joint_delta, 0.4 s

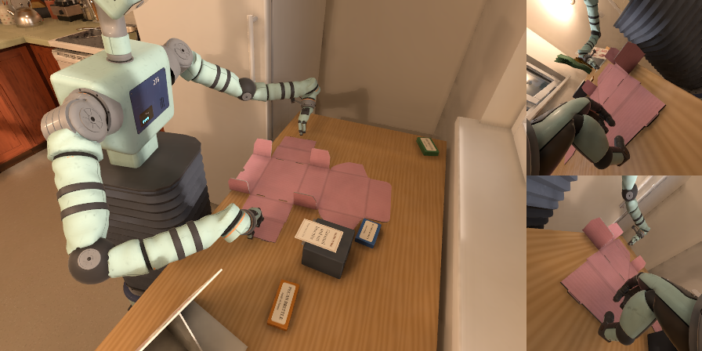R joints 32 51 -38 103 101 -60 -34, 447 -150 810, 12 14 -98, 16 97 16, 11, tips 14 23 90, 14 56 91, 5 36 62. L joints 44 38 18 40 114 -135 -64, 506 415 808, 8 -16 -98, 5 99 -16, 10, tips 14 -23 90, 14 -56 91, 6 -36 62. Torso joints 246. Base. Camera 621 -710 1497, -20 75 -63, 97 24 -2

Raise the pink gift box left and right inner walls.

R487473493462489515458501t501500500i500501500m500500500 L523493500414428564399500t500500500i500500500m500500501 B500500500
